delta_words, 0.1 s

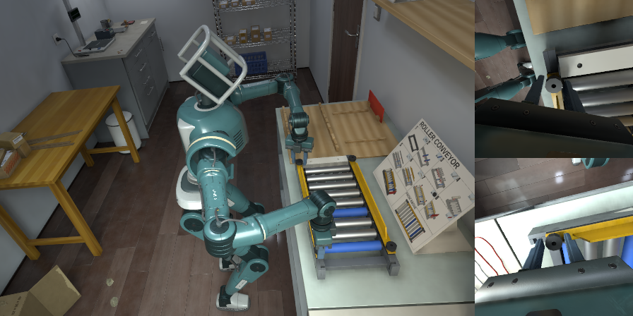R 160 882 633, 0 100 0, 1 0 100, 40. L 167 883 1090, 0 100 1, 92 0 -40, 39. Base. Camera 972, -7 61 79, 99 12 0

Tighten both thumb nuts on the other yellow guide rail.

R right 0 cw 7 close 20 L up 1 cw 7 close 17
